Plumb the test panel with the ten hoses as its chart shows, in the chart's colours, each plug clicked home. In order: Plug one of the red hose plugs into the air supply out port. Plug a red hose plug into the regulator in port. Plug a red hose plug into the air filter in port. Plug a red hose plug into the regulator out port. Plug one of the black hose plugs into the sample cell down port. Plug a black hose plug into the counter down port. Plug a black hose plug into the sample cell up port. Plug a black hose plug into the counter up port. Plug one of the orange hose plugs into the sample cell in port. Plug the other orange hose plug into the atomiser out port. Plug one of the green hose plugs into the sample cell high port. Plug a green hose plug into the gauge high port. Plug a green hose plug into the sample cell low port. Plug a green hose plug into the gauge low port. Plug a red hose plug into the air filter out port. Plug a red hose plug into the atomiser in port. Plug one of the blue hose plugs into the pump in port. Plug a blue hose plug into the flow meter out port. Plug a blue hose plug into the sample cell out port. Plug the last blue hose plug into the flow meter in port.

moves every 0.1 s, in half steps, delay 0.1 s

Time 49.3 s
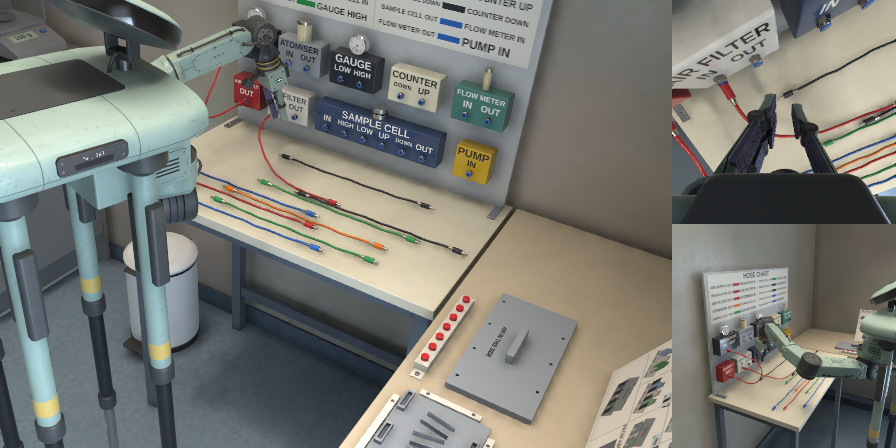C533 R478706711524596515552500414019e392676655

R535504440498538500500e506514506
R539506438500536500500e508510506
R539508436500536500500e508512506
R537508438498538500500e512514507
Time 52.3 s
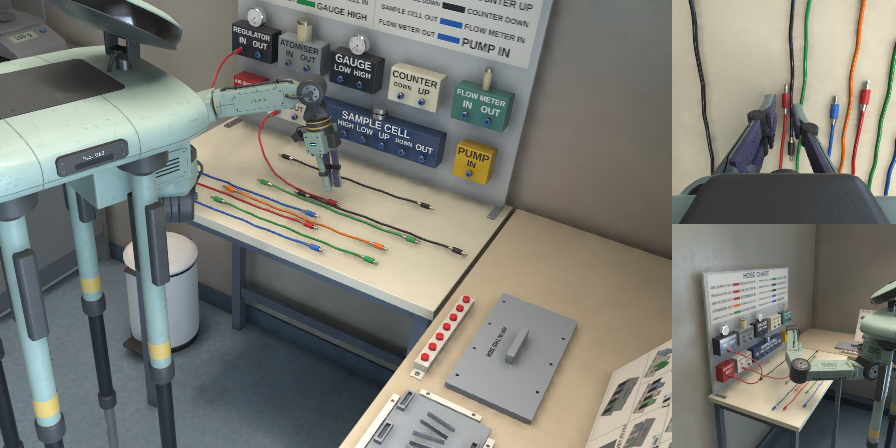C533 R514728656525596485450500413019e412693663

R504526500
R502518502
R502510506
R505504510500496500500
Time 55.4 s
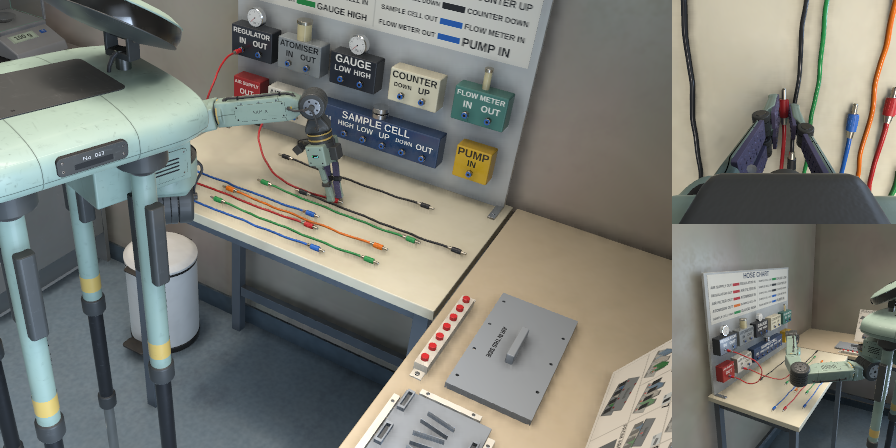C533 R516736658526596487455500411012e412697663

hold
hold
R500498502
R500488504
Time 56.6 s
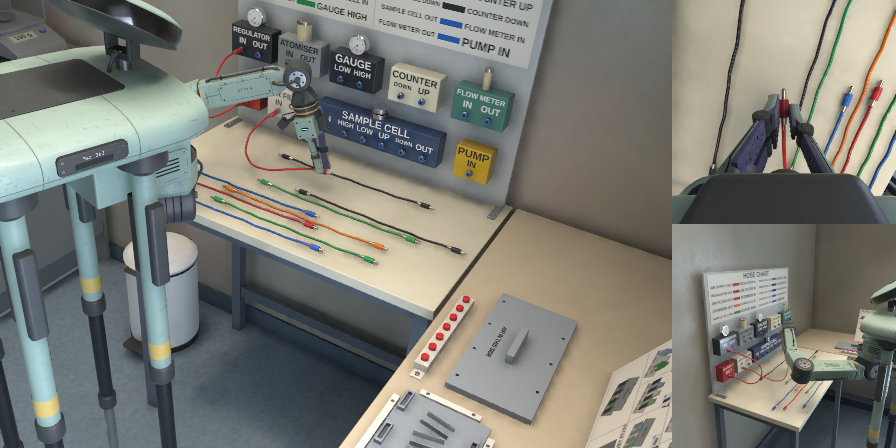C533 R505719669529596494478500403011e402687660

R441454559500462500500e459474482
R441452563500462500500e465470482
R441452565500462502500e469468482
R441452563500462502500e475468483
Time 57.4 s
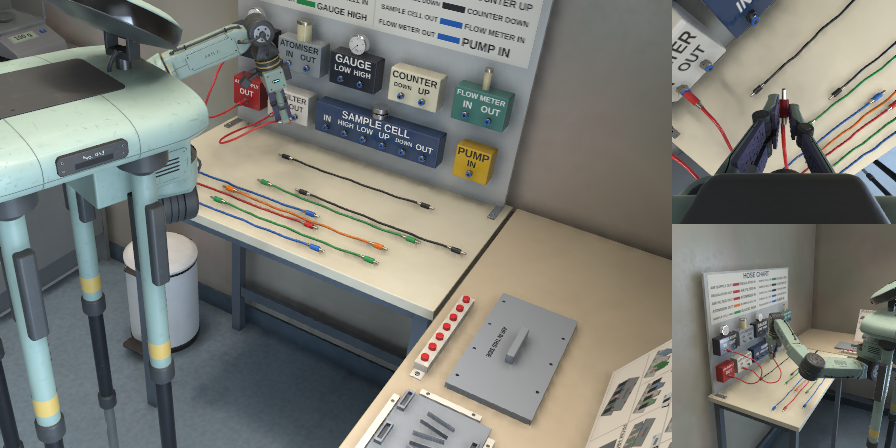C533 R479698697528596510535499406011e388675653

R439450565500462502500e495464486
R441452563500462500500e499468488
R439452563502462500500e503468490
R439452565502462502500e512466491
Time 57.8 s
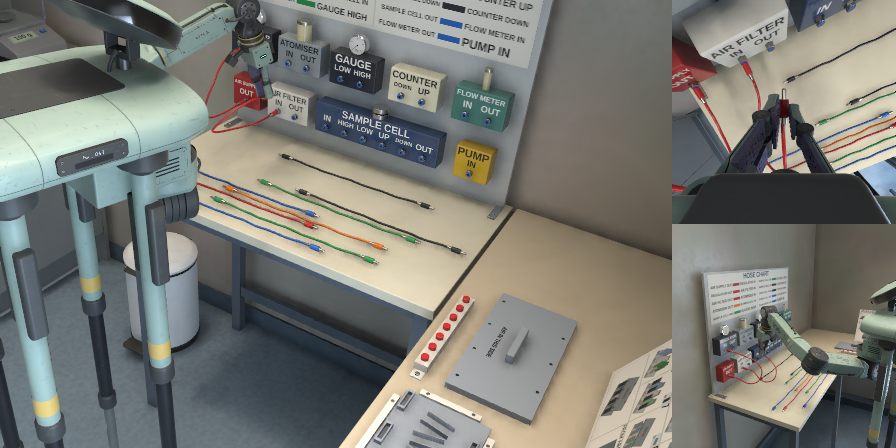C533 R466688710524596517560499420011e387668650

R443452565502462502500e520464495
R449458563502464502500e526468499
R463466558502470502500e532474504
R481476551502478500500e538480508
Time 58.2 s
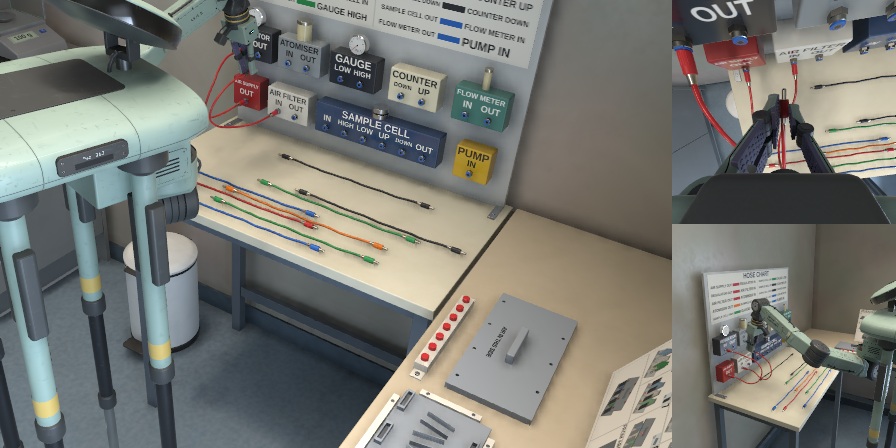C533 R453677724517596523580500440011e391661649

R498488542502486500500
R510494534500492502500
R511498521500498502500
R509500512
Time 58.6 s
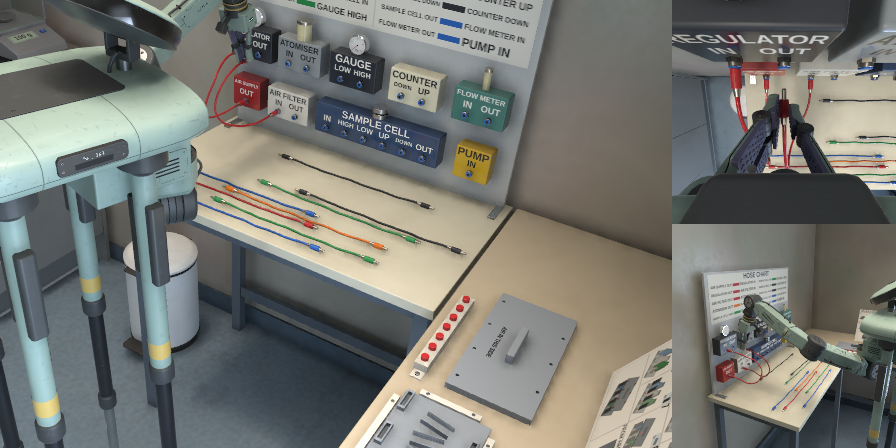C533 R451674734514596525587500450011e400658651

hold
R502502502
hold
hold
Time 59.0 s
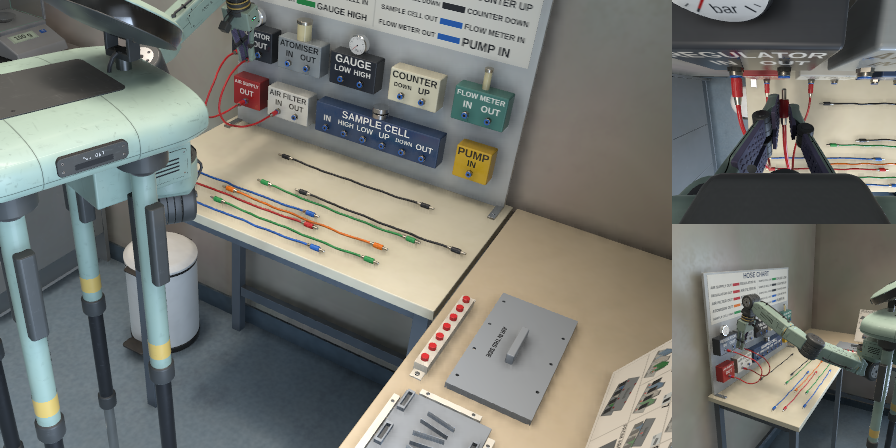C533 R452674735514596525587500450011e402658652

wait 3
R500500502
R502498506
R504498508498500500500
R506500510
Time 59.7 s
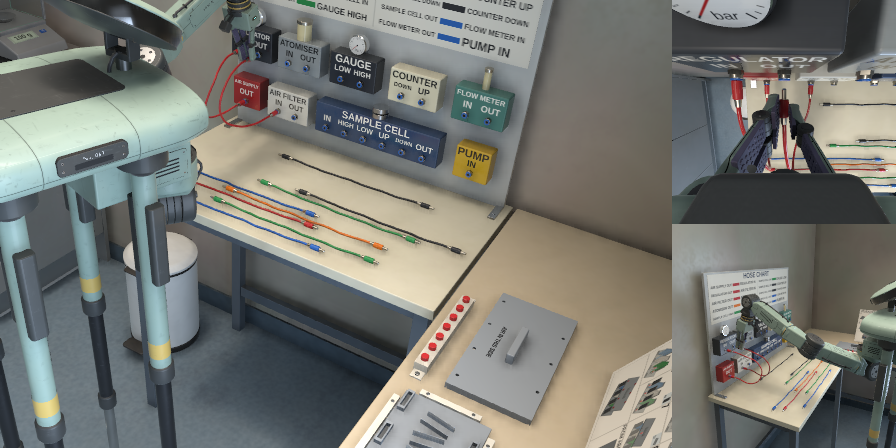C533 R453674736514596525587500450011e403658652

R506500510
R505500510
R505500510
R506500510
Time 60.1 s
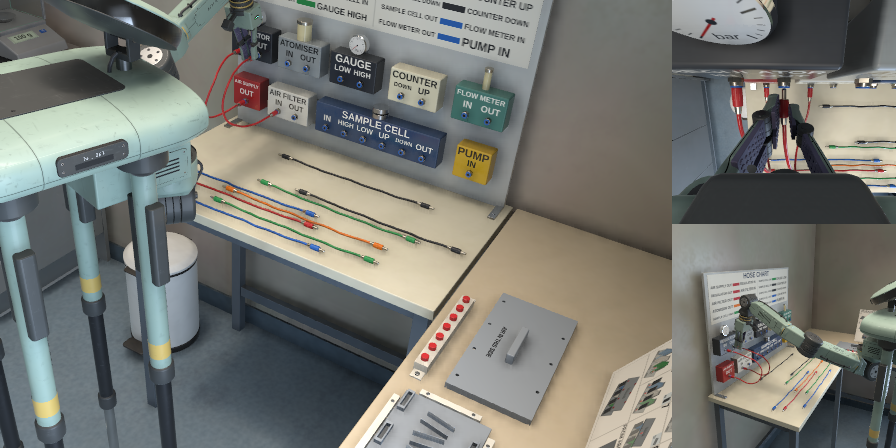C533 R454674738514596524587500450011e407657653

R504500508
R504500508
hold
R504500506502500500500
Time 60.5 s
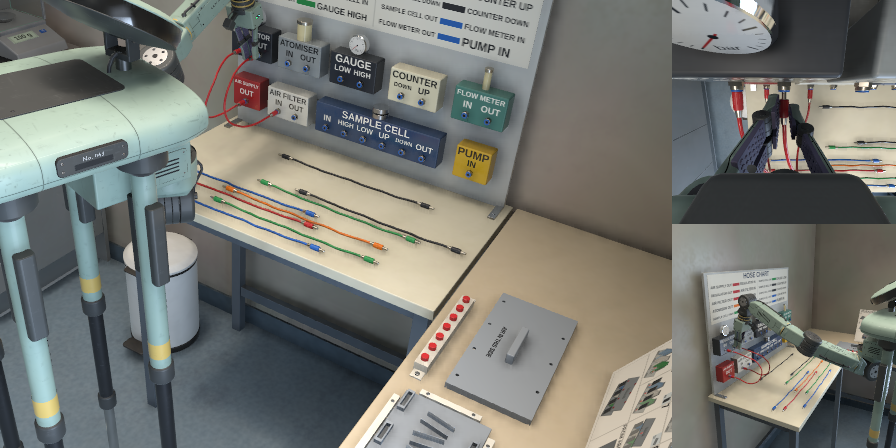C533 R454674739514596523587500450011e410657654

hold
hold
R504500508
R506500510
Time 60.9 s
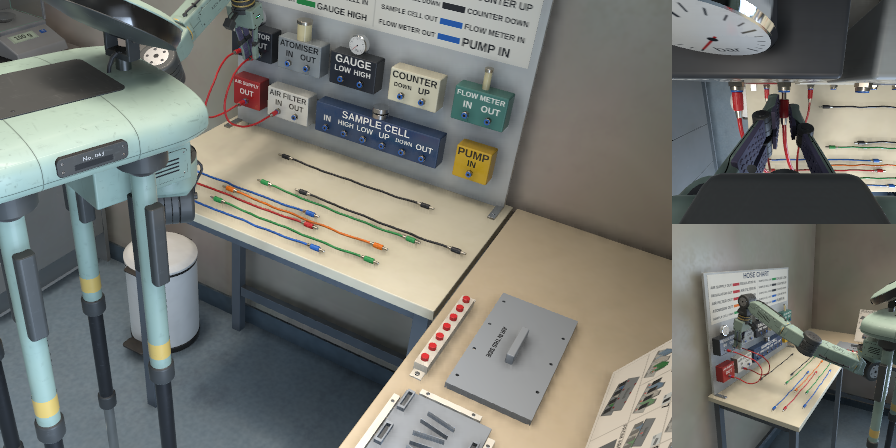C533 R454674739513596523587500450011e410657654

hold
hold
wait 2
R504500508
R509502512504500498500
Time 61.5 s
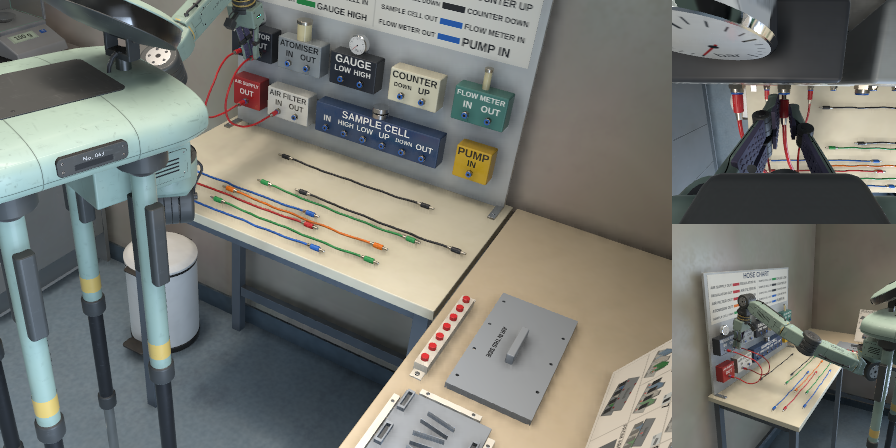C533 R455674740513596523587500450011e411657654

R513502519506500498500
R517504525508500496500
R521506529
R522506531510500495500
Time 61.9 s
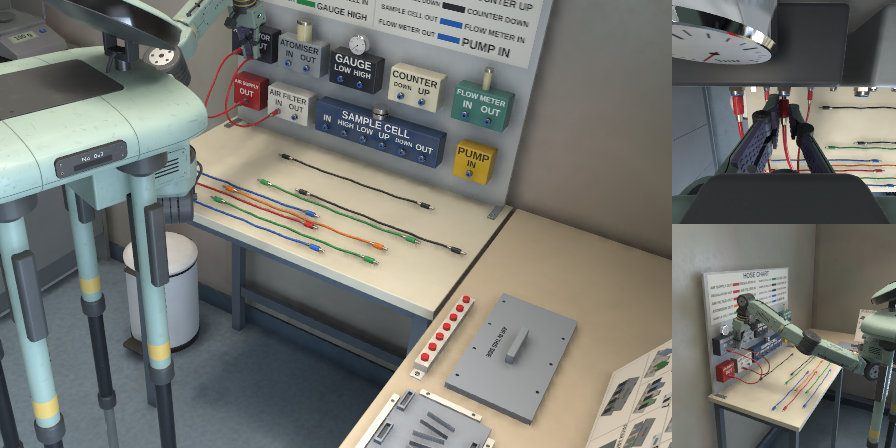C533 R455673740513596523587500450011e414657655

hold
hold
R515506519
R513504515508500496500
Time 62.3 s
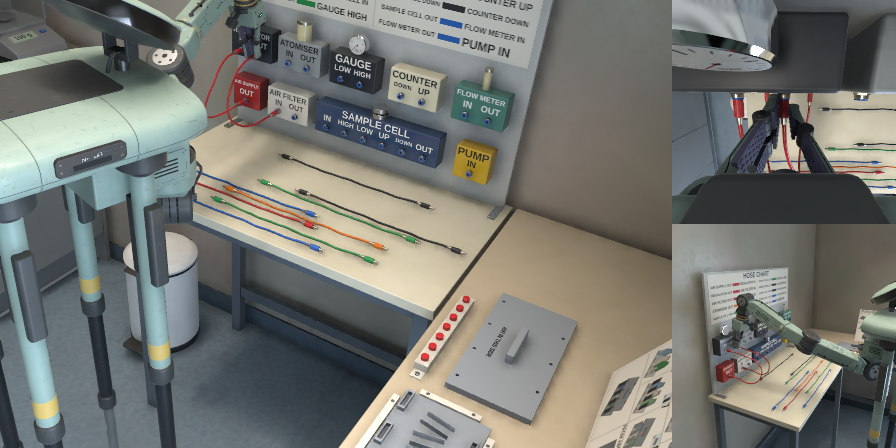C533 R455673741513596523587500450011e416657655

R508504510506500498500
R502502504504500498500
R500502500502500498500
R498500496500502500500
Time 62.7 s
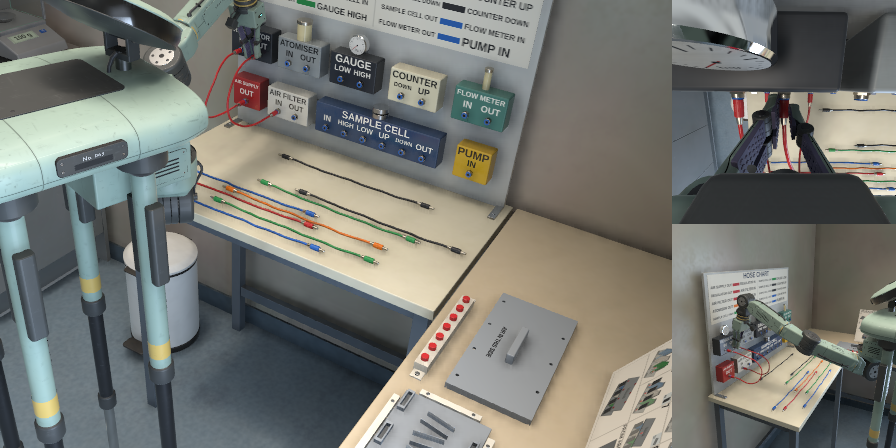C533 R455673741513596524587500450011e413657655

R498500496
hold
hold
R500500496498500500510
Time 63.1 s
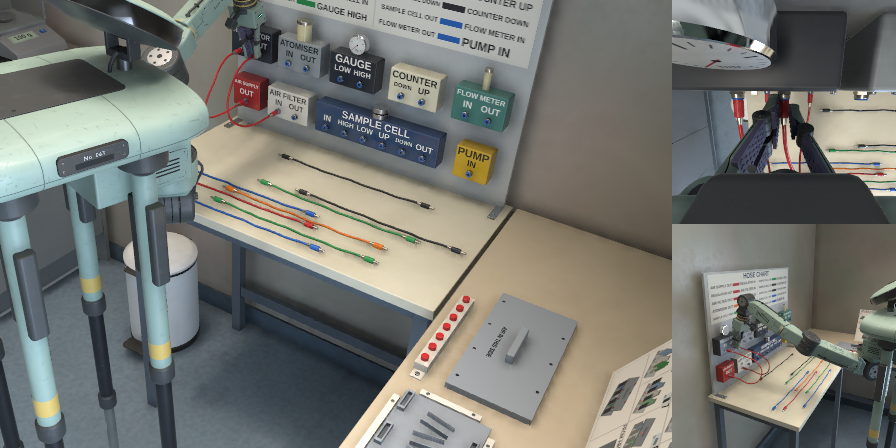C533 R455673741514596525587500450011e412658654

R500500498498500500508
hold
hold
hold
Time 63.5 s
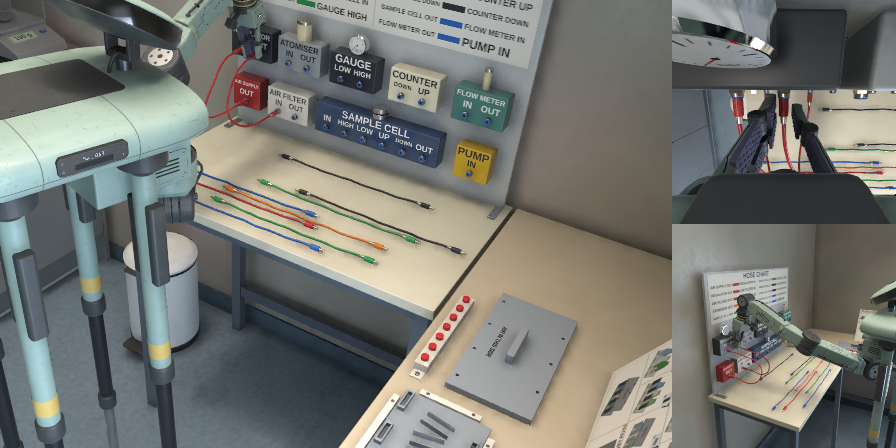C533 R455673741514596524587500450020e413658654

R500500500
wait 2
R498496498
R498490494
R497484488
R503480480500502500500e485484489
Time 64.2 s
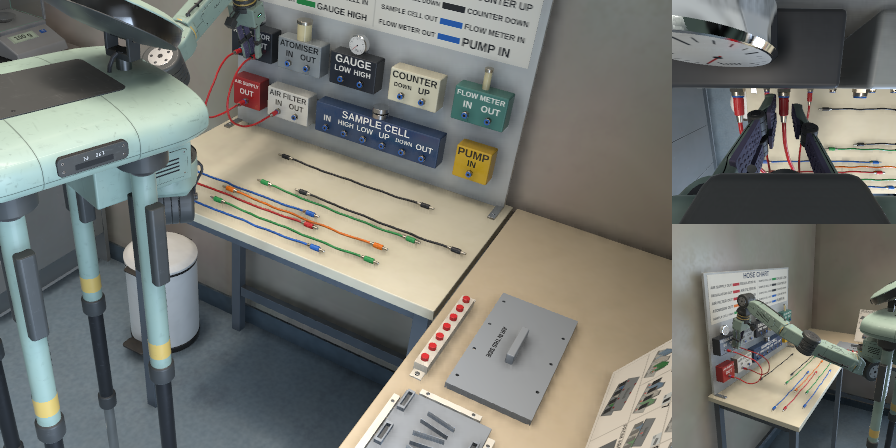C533 R455673740514596524587500450019e412657654

R518486469502506500500
R536496458502510502500
R554512451500514502500
R569524444500518502500
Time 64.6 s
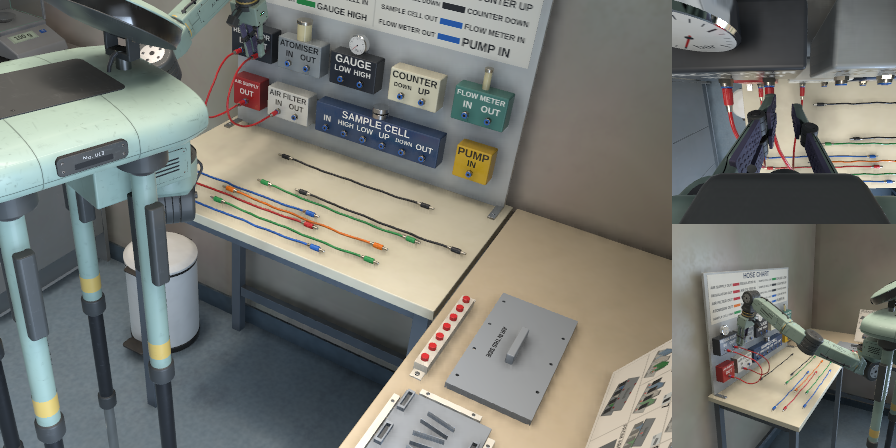C533 R459670734514596525584501447019e408655652

R579530438502520502500e486510503
R581528438502520502500e494506500
R579528440502520502500e504510506
R581532442502522500500e510514509
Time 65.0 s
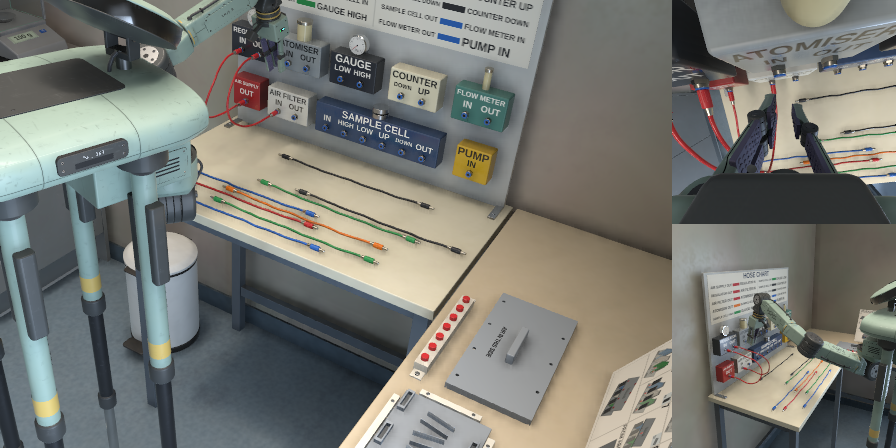C533 R477676719516596524575504434019e405658653

R581534442502526500500e517516511
R581536444500530502500e527516513
R583538446500532500500e529518515
R580542450502532500500e529520515
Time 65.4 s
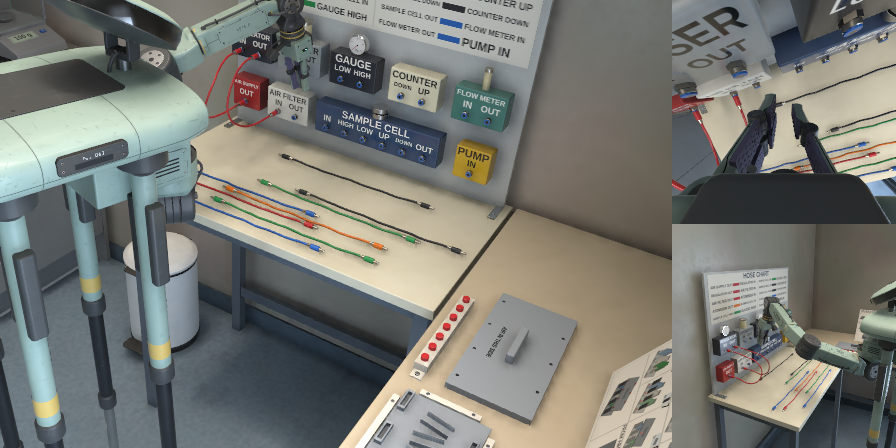C533 R495684707519596522560506420020e410661656

R580542450502534500500e535522514
R581542448502536500500e543524516
R581540448502534500500e545524514
R581540448502534500500e549522512
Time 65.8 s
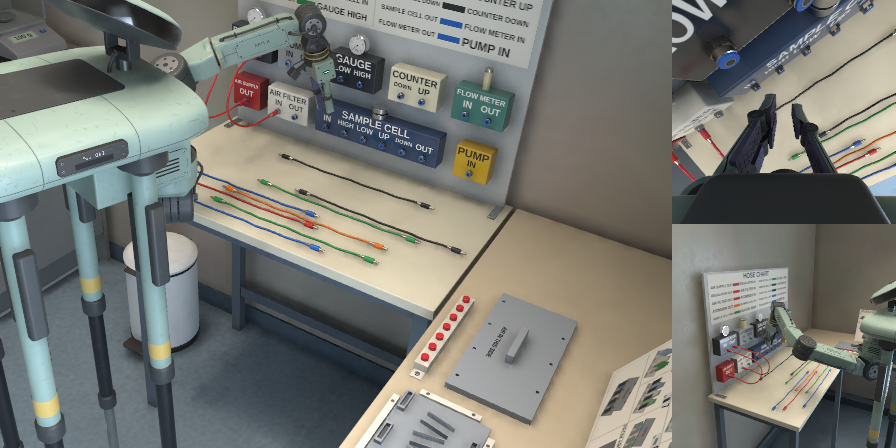C533 R511692697524595519540508409020e416665658

R581542448502534500500e551520509
R580540450502534500500e552520507
R581542448502534500500e558526507
R582542450502534500500e560524503
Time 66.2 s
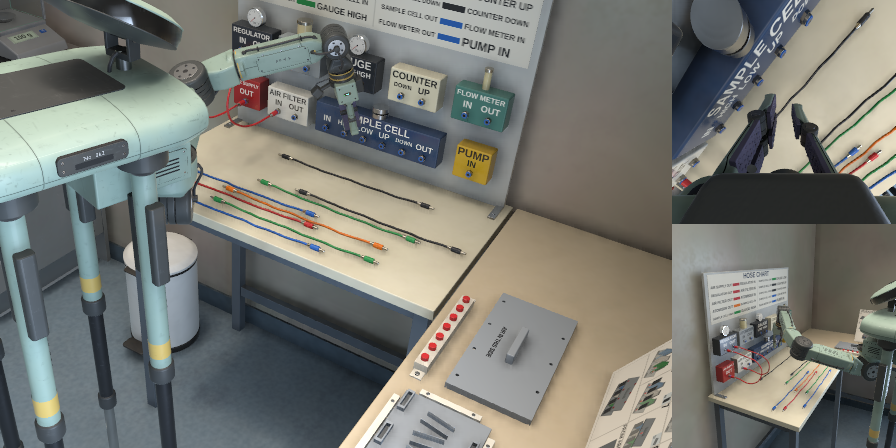C533 R529701686527595513516509402019e428670660

R581542448502536498500e560524501
R580540450502534498500e564528499
R581542448502534498500e568526495
R579542448502534498500e568524491
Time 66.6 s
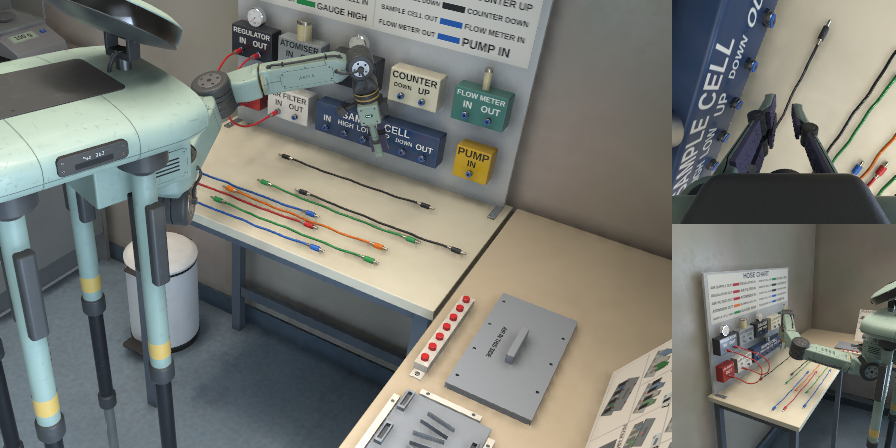C533 R547710675530595507489511401019e442675661

R579540448502534498500e569524486
R578538450502532498500e569522482
R570536454504530498500
R558532463504526498500
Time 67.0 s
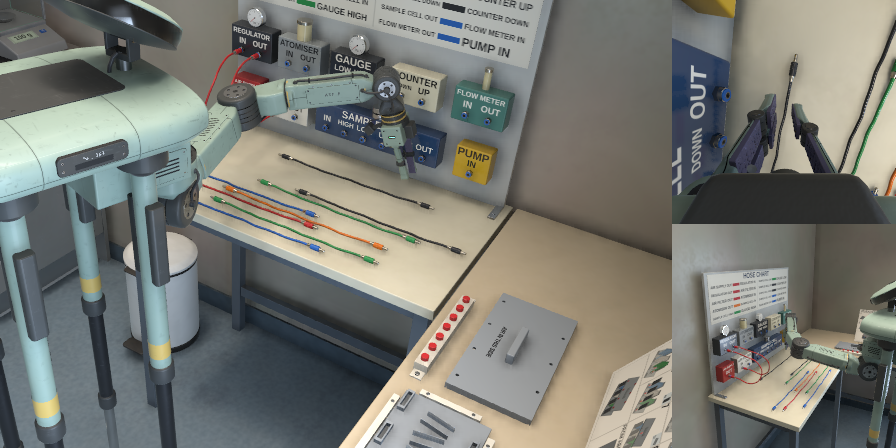C533 R564719663531595500465512407019e457680658

R541520476502518498500
R523510485500510498500
R510504494
R502502498500502500500
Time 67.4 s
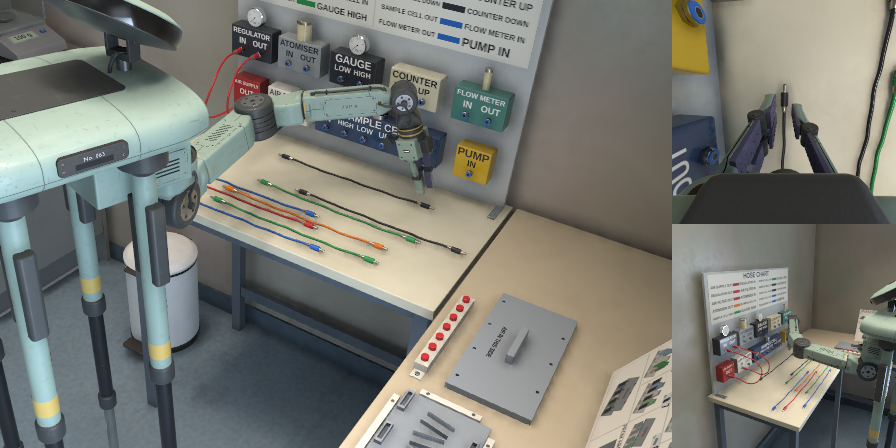C533 R574724657532595497451514414019e466684654

hold
hold
hold
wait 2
R502506502
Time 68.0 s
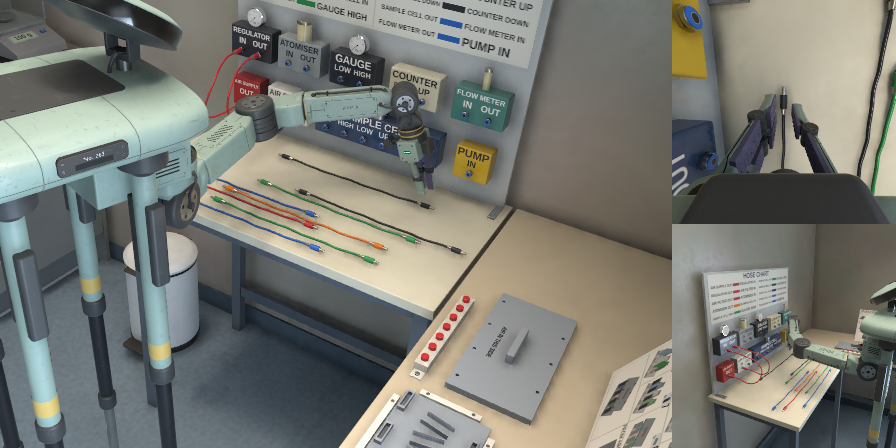C533 R574724657532595497451514414019e466684654

R504516504
R508530506502500500500
R508536506
R506534502e504508500
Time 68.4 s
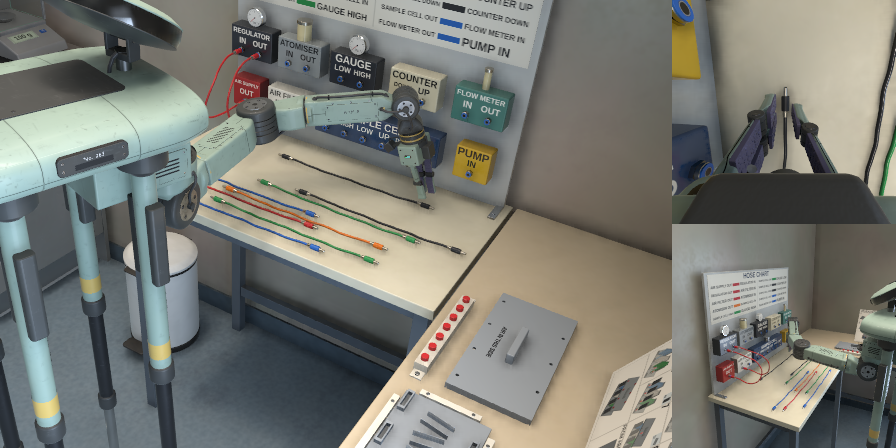C533 R575729658532595497451514414020e467686654

R504528500
R502520500
R500518500
R500514500
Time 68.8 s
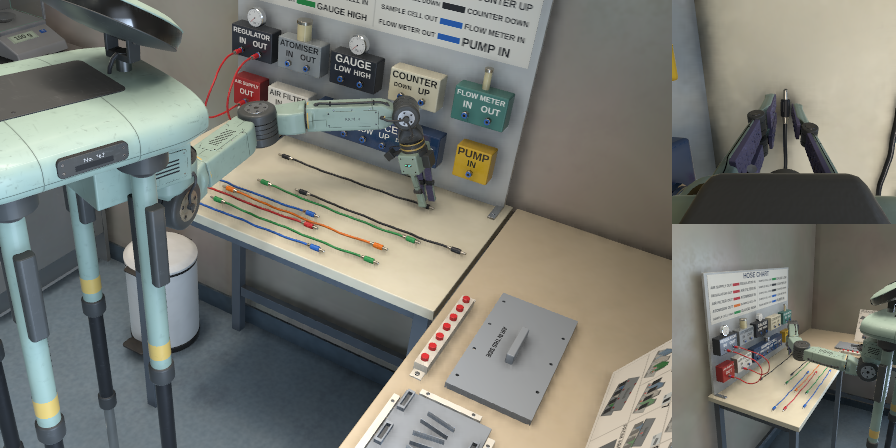C533 R576735658532595497451514414019e467689654

R500510500
hold
hold
R500502500500500500480
hold
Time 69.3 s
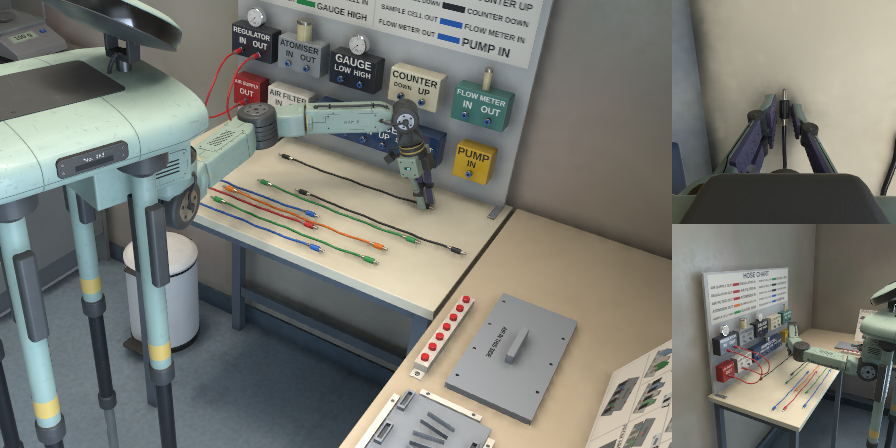C533 R576736658532595497451514414019e467690654

hold
R500500502
hold
hold
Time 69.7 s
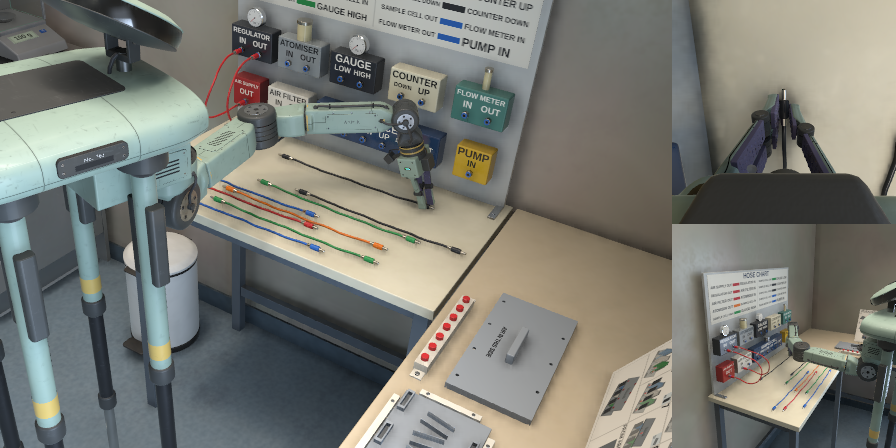C533 R576736658532595497451514414012e467690655

hold
hold
hold
hold
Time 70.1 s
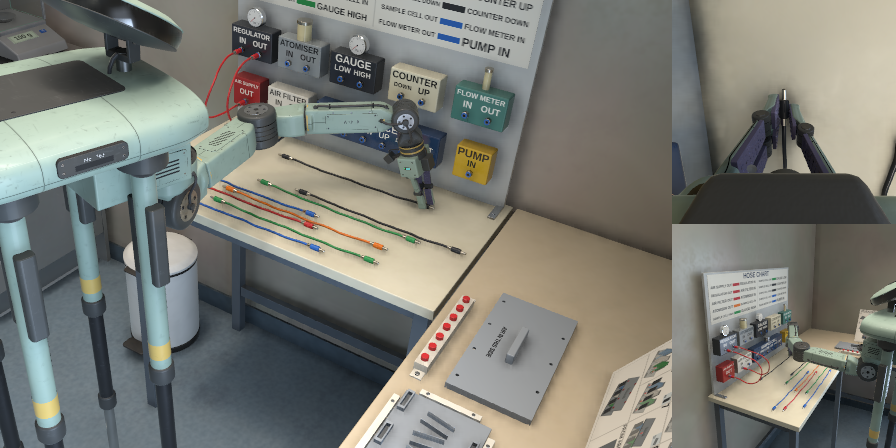C533 R576736658532595497451514414012e467690655

R500494500
R500484500
R498472500500498500500
R496462500500494500500
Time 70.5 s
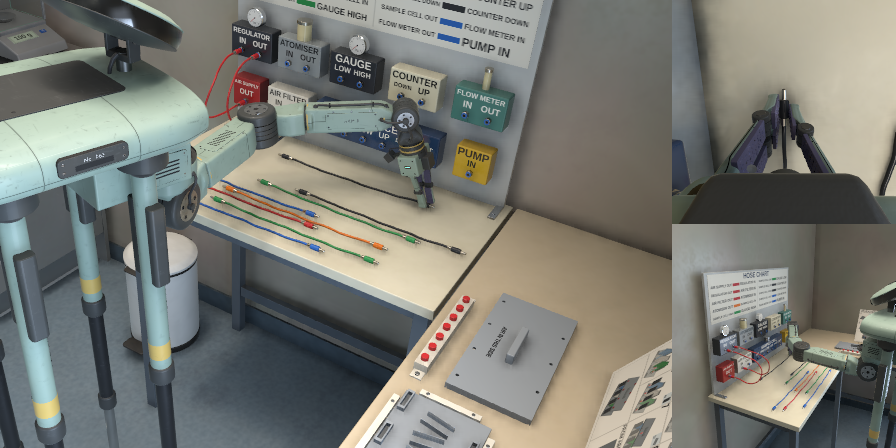C533 R576735658532595497451514414011e467689654

R492458502498488500500
R486462505498480502500
R480470507498472502500e484474505
R476474509498466500500e478472507
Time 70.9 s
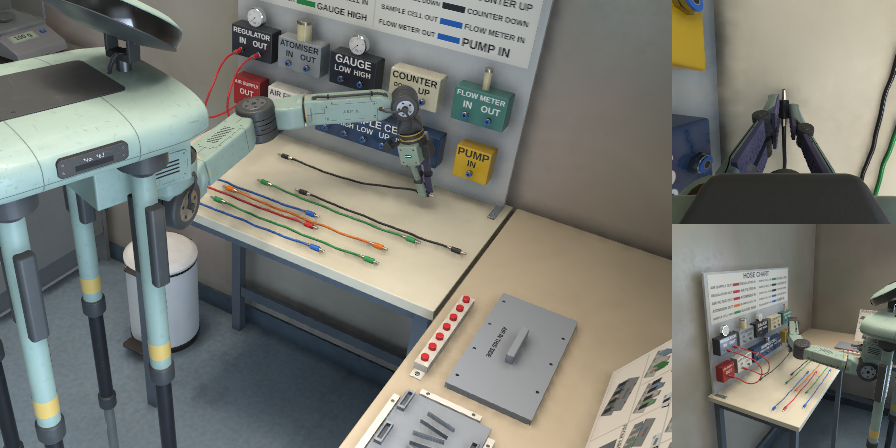C533 R574727659532595499459513410011e466685654

R476480509496464500500
R476482509496464502500
R477480511496464502500
R476482509496464500500
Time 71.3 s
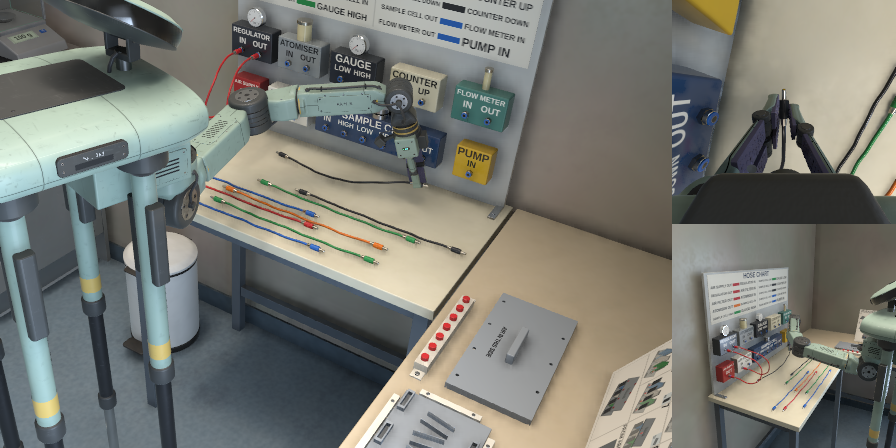C533 R569722661531595506484511402011e462680656

R479486511496462500500
R479488511498464500500e484482503
R476490509498464500500e484476501
R476488509496464500500
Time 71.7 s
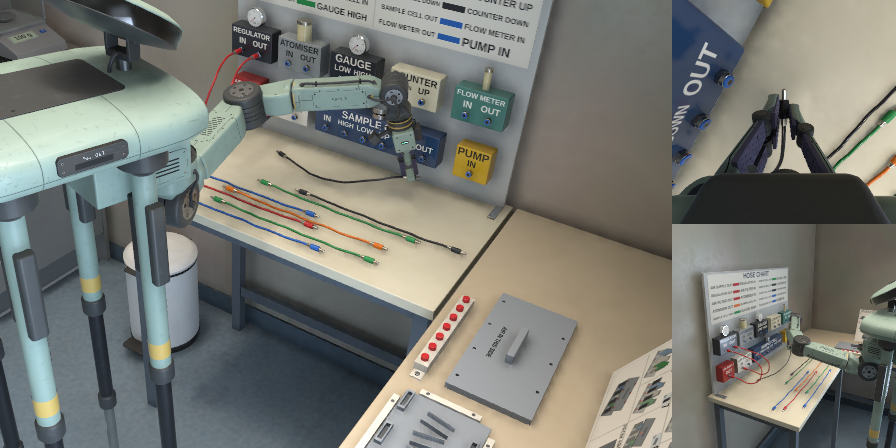C533 R564718663528595512511509401011e458677657

R478488509496464500500
R480490509496464500500
R481490511498464498500
R481490511498464498500
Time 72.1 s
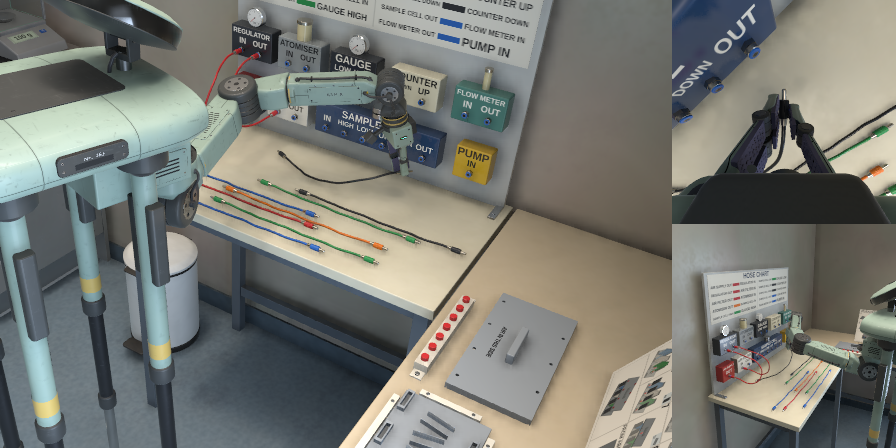C533 R560716665525595517538506408011e455674657

R483492511498462498500e492484498
R484494509496462500500e496484496
R486494509496464500500e498488496
R487494511498466498500e498490498
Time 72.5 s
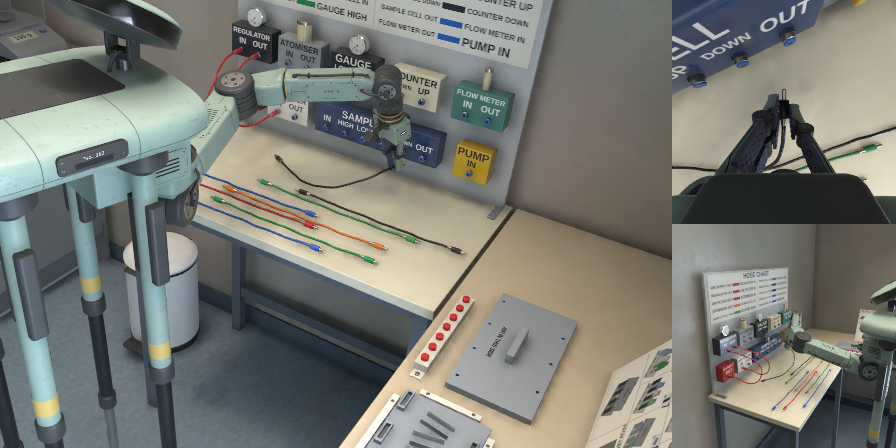C533 R555714667520596521565503424011e454670656

R487494511498464498500e498492498
R489496511498466498500e502490496
R495496516500472498500e506494496
R501496522500480498500e510496495
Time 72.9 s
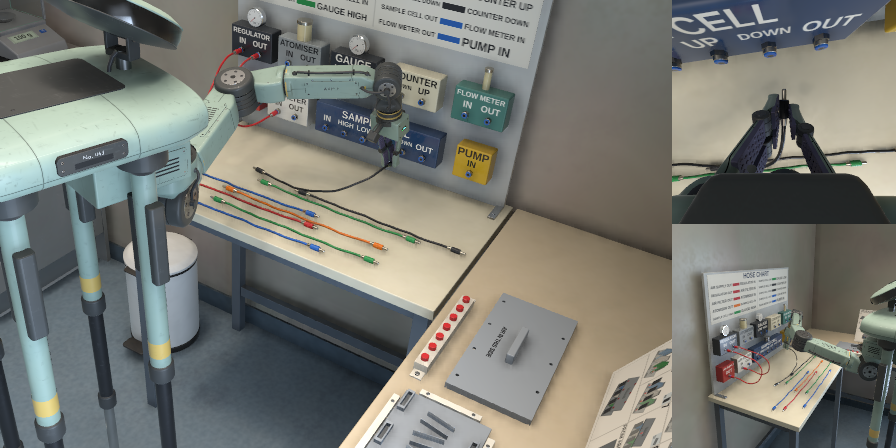C533 R553713670516596524581501441011e454669656

R509498524498488500500
R511498525500494500500
R509500520
R507500512
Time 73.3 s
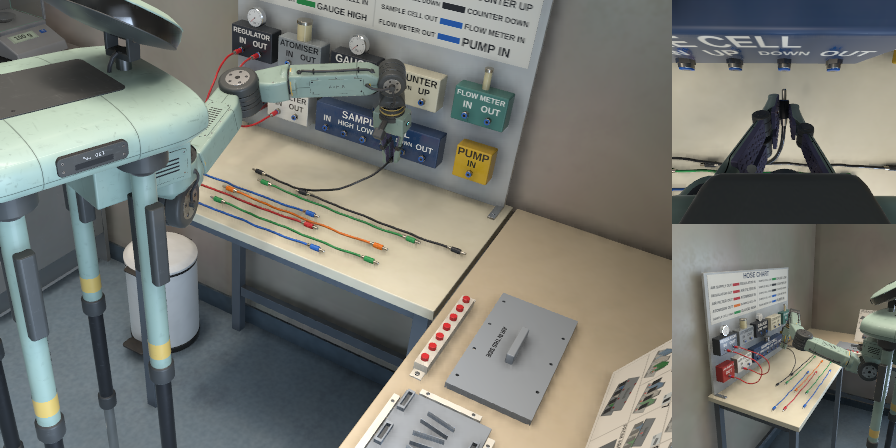C533 R554713675514596526587501450011e457669655

R504500504
R502500502
hold
hold
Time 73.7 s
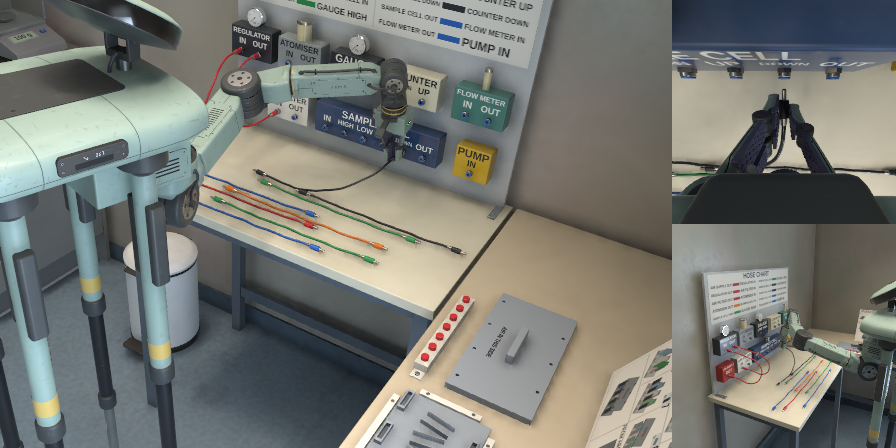C533 R555713676514596526587501450011e458669654

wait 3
R502500502498500500500
R502500506
R505500510498500500500
R506500510
